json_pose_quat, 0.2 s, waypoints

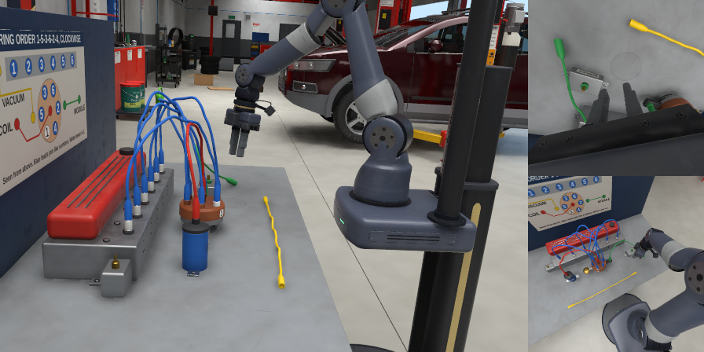R 450 -181 966, 13 11 -99, -62 78 0, 26. Base. Camera 456 1227 1293, -6 -96 -27, -100 5 6
{"arm": {"position": [0.450, -0.181, 0.966], "rotation": [0.079, -0.327, 0.941, 0.030], "gripper": 0.026}, "base": [0.000, 0.000, 0.000]}

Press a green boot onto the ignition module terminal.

{"arm": {"position": [0.457, -0.236, 0.952], "rotation": [-0.020, -0.373, 0.928, -0.005]}}
